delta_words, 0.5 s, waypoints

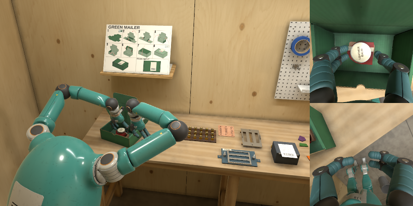R -92 908 1270, 13 98 14, 73 0 -68, 30, tips 0 -24 129, 12 23 131, -12 23 131. L -230 978 1484, 12 94 33, 87 6 -48, 61, tips 0 40 145, 12 -39 147, -12 -39 147. Base. Camera 1863, -1 47 88, 100 2 0

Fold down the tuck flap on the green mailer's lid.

R right 0 close 1t500500500i500499500m500500500 L left 72 up 141 near 35 tipnear 2 ccw 16 tipright 9 open 1t500500500i500501500m500500500 B500500500
